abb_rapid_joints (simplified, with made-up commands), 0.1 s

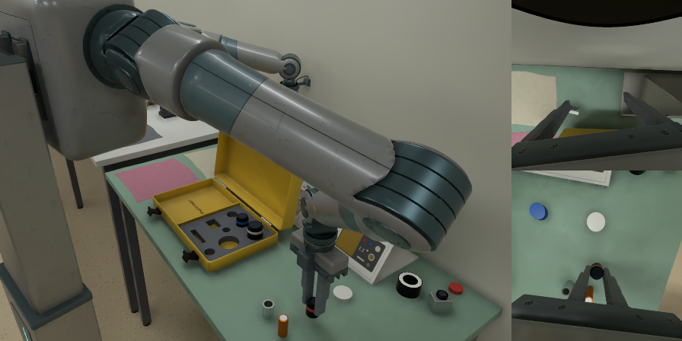R joints 28 79 -79 126 -133 60 -111, 299 -434 59, 0 -1 -100, -18 -98 1, 30. L joints 78 8 -95 58 83 -78 51, 722 28 176, 0 0 -100, 0 -100 0, 128. Torso joints 911. Base. Camera -258 -808 743, 62 63 -47, 71 -70 1
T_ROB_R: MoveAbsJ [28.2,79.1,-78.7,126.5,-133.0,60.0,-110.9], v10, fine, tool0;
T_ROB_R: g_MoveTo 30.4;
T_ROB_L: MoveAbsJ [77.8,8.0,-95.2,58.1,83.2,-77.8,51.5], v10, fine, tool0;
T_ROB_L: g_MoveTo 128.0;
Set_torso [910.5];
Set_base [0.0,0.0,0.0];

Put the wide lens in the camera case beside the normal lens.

T_ROB_R: MoveAbsJ [31.2,81.2,-76.2,132.6,-129.3,65.1,-109.7], v300, fine, tool0;
T_ROB_R: g_MoveTo 0.1;
